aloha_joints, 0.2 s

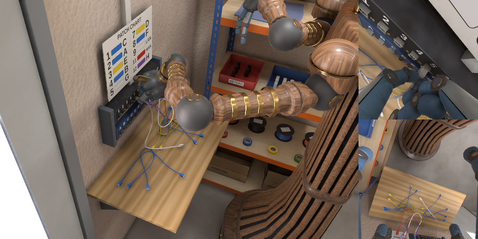R joints -72 104 58 136 -132 -113 -138, 356 -165 592, -19 15 -97, 43 90 5, 195, tips 0 -110 179, 109 0 179, 0 109 179, -109 0 179. L joints 43 92 -102 112 -128 66 76, 783 147 322, 57 -3 -82, 82 -5 57, 0, tips 0 -21 145, 10 -2 178, 0 24 105, -11 -2 178. Torso joints 481. Base. Camera 265 1226 1254, 22 -72 -66, -94 -34 5
[0.747, 1.604, -1.785, 1.947, -2.225, 1.155, 1.334, 0.00, 0.000, -0.021, 0.145, 0.010, -0.002, 0.178, 0.000, 0.024, 0.105, -0.011, -0.002, 0.178, -1.262, 1.809, 1.007, 2.375, -2.296, -1.967, -2.409, 1.00, 0.000, -0.110, 0.179, 0.109, 0.000, 0.179, 0.000, 0.109, 0.179, -0.109, 0.000, 0.179, 0.481, 0.000, 0.000, 0.000]

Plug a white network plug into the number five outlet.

[0.750, 1.598, -1.790, 1.955, -2.243, 1.157, 1.345, 0.00, 0.000, -0.026, 0.140, -0.005, 0.003, 0.169, 0.000, 0.025, 0.111, 0.004, 0.003, 0.170, -1.263, 1.811, 1.004, 2.376, -2.299, -1.966, -2.411, 1.00, 0.000, -0.110, 0.179, 0.109, 0.000, 0.179, 0.000, 0.109, 0.179, -0.109, 0.000, 0.179, 0.481, 0.000, 0.000, 0.000]
